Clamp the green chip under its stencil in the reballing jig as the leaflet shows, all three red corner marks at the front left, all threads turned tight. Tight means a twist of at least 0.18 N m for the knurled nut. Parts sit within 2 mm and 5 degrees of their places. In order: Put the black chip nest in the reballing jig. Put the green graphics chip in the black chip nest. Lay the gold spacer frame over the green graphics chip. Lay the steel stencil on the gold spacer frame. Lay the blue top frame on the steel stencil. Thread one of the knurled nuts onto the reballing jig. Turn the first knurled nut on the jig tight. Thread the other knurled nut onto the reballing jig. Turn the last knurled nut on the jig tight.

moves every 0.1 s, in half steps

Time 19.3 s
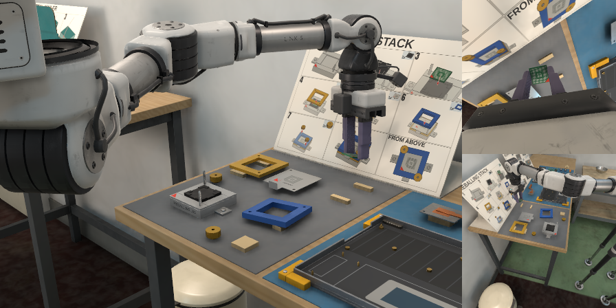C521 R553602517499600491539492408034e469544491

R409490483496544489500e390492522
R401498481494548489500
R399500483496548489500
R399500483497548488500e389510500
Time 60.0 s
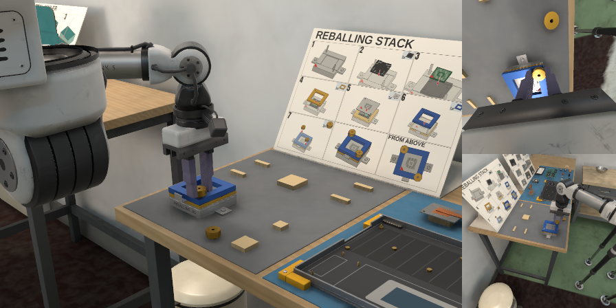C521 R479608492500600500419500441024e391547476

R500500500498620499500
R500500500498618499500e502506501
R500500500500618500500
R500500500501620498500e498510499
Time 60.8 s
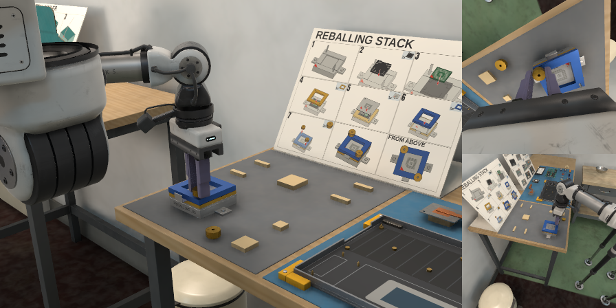C521 R479608492500600500458500591024e391551477

hold
R501500498498504499500
hold
hold
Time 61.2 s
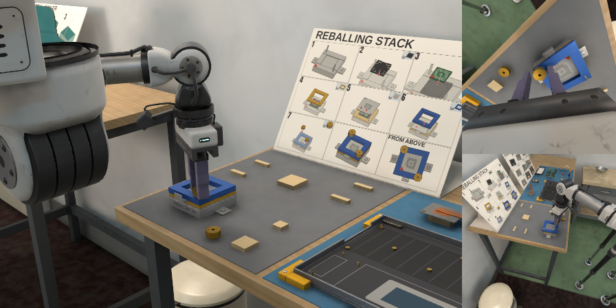C521 R479608492500600500469500595034e391552477

R499500502500490500500
R500500500500450500500e496494498
R500500500500406500500
R500500500502384501500e498490499
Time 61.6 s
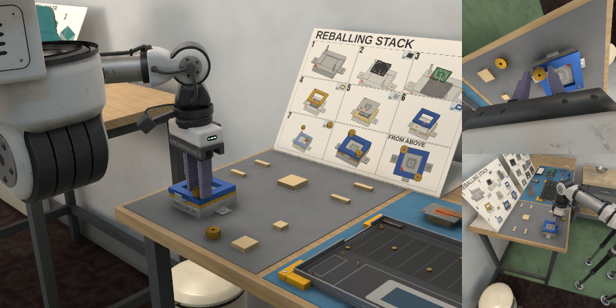C521 R479608492500600500437500577034e390551477

R500500500500382500500e503486499
R500500500500382500500
R500500500499380502500e502490501
R500498500499380502500
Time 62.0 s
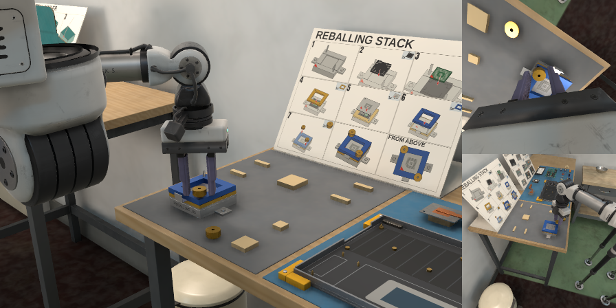C521 R479608492500600500400500499034e390549476

R500500500500382500500e503488499
R500500500500382500500
R500500500499382502500e500486500
R500500500499380502500
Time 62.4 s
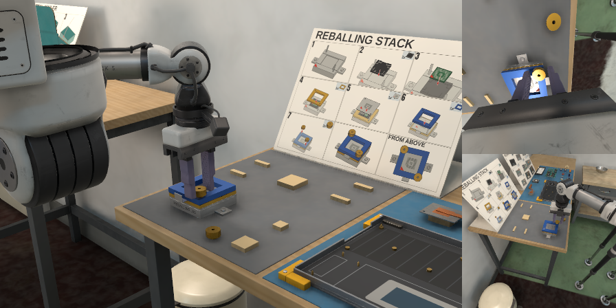C521 R479608492500600500439500421034e391546476

R500500500500380500500e501486498
R500500500500382500500
R500500500499382502500e504482500
R500500500499382502500
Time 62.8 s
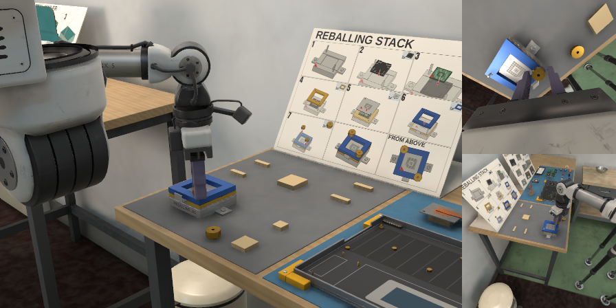C521 R479608492500600500513500401034e391543476

R500500500500380500500
R500500500500380500500e501486498
R500500500499382502500
R500500500499382502500e503480499
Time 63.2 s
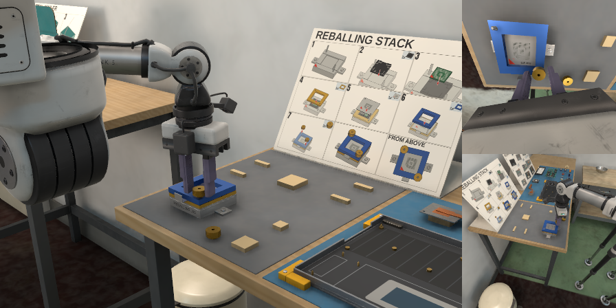C521 R479608492500600500591500458034e391540476

R500500500500380500500
R500500500502380501500e503478497
R500500500500382500500
R500500500500382500500e503480497
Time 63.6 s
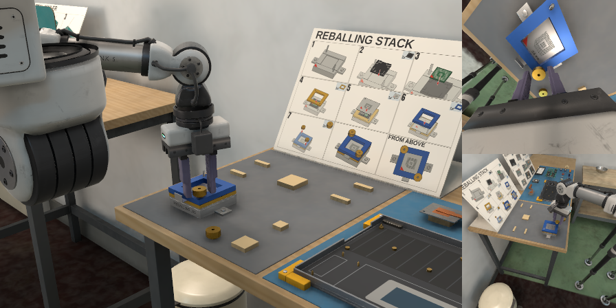C521 R479608492500600500589500545034e392536475

R497500501500382500500
R500500500500382500500e506474496
R500500500500388500466
R500498500500430500500
